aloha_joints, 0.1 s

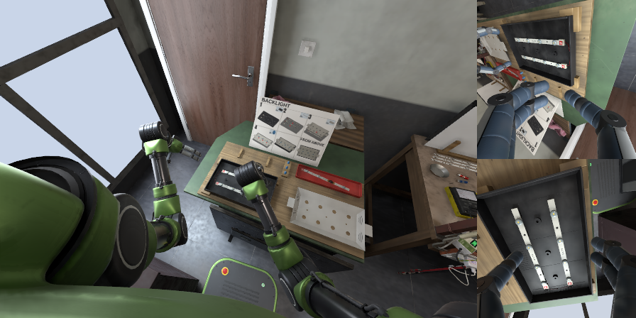R joints -43 11 102 -31 -85 -128, 476 78 969, 2 5 -100, -98 22 -1, 95, tips 0 -56 146, 12 56 147, -12 56 147. L joints 32 11 110 10 -102 -123, 514 360 1033, 23 -63 -74, 29 77 -56, 22, tips 0 20 146, 12 -19 146, -12 -19 146. Torso joints 714. Base. Camera 103 24 1710, 55 17 -82, 29 -96 0
[0.555, 0.194, 1.921, 0.181, -1.778, -2.140, 0.17, 0.000, 0.020, 0.146, 0.012, -0.019, 0.146, -0.012, -0.019, 0.146, -0.752, 0.190, 1.775, -0.537, -1.489, -2.237, 0.75, 0.000, -0.056, 0.146, 0.012, 0.056, 0.147, -0.012, 0.056, 0.147, 0.714, 0.000, 0.000, 0.000]

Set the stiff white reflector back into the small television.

[0.407, 0.159, 1.909, 0.089, -1.806, -2.027, 0.17, 0.000, 0.020, 0.146, 0.012, -0.018, 0.146, -0.012, -0.018, 0.146, -0.605, 0.077, 1.905, -0.489, -1.515, -2.192, 0.60, 0.000, -0.045, 0.146, 0.012, 0.045, 0.147, -0.012, 0.045, 0.147, 0.714, 0.000, 0.000, 0.000]
